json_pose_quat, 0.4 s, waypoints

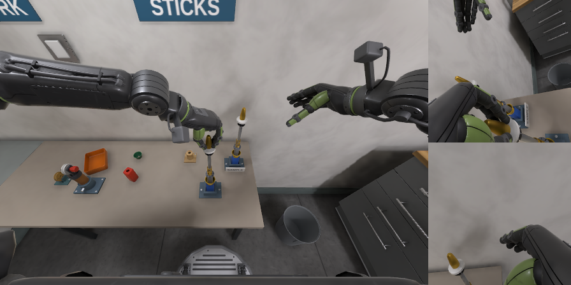R 461 -222 404, 23 63 -74, 94 -34 0, 96, tips 15 -12 123, 21 106 124, 4 106 125, -13 107 122, -28 104 102. L 399 15 325, 4 -1 -100, -46 89 -3, 12, tips 16 -33 124, 24 -58 125, 6 -62 125, -10 -42 57, -22 -41 52. Base. Head 0 49. Camera 101 -1 674, 66 0 -75, 0 -100 0
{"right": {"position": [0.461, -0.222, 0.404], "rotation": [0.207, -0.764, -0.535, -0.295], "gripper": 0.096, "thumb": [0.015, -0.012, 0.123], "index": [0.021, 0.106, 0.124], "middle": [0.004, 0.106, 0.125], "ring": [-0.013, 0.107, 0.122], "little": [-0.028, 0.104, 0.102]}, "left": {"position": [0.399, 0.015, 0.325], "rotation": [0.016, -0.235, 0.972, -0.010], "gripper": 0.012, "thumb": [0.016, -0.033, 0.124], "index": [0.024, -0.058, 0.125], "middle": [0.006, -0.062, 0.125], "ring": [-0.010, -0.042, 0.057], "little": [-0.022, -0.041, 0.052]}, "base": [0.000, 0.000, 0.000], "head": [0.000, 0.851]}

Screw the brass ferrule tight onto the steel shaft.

{"left": {"position": [0.400, 0.017, 0.324], "rotation": [0.020, 0.068, 0.997, -0.003], "gripper": 0.000, "thumb": [0.015, -0.041, 0.122], "index": [0.023, -0.054, 0.124], "middle": [0.006, -0.057, 0.124], "ring": [-0.011, -0.042, 0.057], "little": [-0.021, -0.041, 0.053]}, "head": [0.002, 0.850]}
